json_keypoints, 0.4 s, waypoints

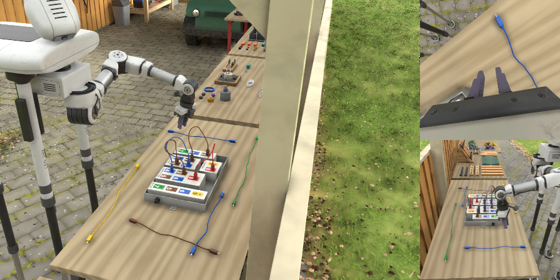R 528 398 105, -22 9 -97, 35 94 1, 26. Base. Camera 1152 -1315 1026, -24 84 -48, 96 28 2
{"arm": {"points": [554.2, 386.7, 221.3, 519.8, 376.1, 104.6, 535.9, 419.0, 105.0]}, "base": [0.0, 0.0, 0.000]}

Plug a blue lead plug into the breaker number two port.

{"arm": {"points": [550.5, 451.0, 195.1, 477.2, 438.8, 98.1, 483.4, 484.1, 98.5]}, "base": [0.0, 0.1, 0.000]}
